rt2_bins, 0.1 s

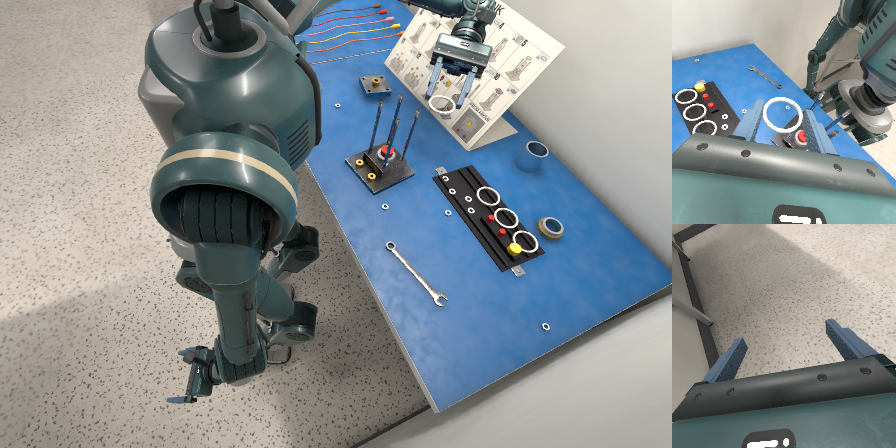R -183 -311 478, -82 -1 -57, -1 100 0, 110. L 417 136 1112, -31 -83 -47, -93 36 -1, 54. Base. Camera 165 -491 1568, 6 55 -84, 100 2 9

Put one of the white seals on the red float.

0 128 128 128 128 128 128 0 121 129 128 129 129 121 147 128 128 128
